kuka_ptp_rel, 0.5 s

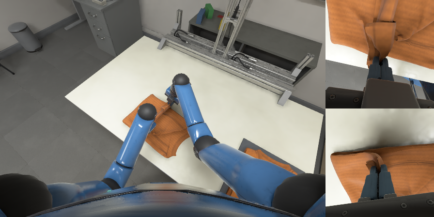R joints -15 27 75 7 -92 -124, 606 -49 111, 13 16 -98, -63 -75 -20, 7. L joints -25 3 109 -12 -108 -19, 438 96 114, 13 16 -98, -63 -75 -20, 5. Torso joints 697. Base. Head 0 58. Camera 100 -1 858, 53 0 -85, 0 -100 0

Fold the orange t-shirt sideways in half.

R: PTP_REL {A1 -1.25, A2 2.05, A3 -3.40, A4 -0.20, A5 1.46, A6 1.06}
L: PTP_REL {A1 2.50, A2 0.24, A3 -0.38, A4 0.19, A5 0.59, A6 -2.37}
L: GRIP(6.3)
SET_base({forward -8.1, left -15.0, turn_left -0.01})
